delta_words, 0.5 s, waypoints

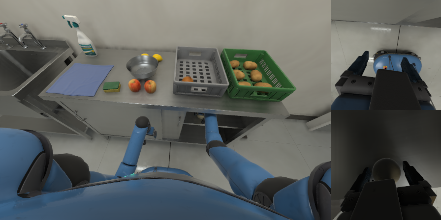R 321 847 532, 4 93 37, 100 0 -10, 94. L -123 769 308, 2 100 9, 98 0 -22, 94. Camera 1418, 0 82 57, 100 0 0

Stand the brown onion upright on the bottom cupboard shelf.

R left 31 up 56 near 146 tipaway 8 tipright 1
